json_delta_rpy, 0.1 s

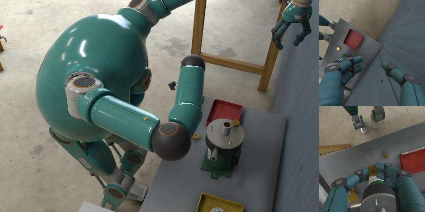R 348 -53 166, 1 -1 -100, 27 96 0, 12, tips 0 -14 144, 12 15 146, -12 15 146. L 600 201 374, 0 0 -100, 87 49 0, 41, tips 0 30 145, 12 -29 146, -12 -29 146. Base. Camera 521 -858 1098, -22 65 -73, 94 34 1

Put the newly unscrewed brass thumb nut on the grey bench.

{"right": {"position": {"x": -0.3, "y": 0.2, "z": -22.4}, "grip": 0.00}}
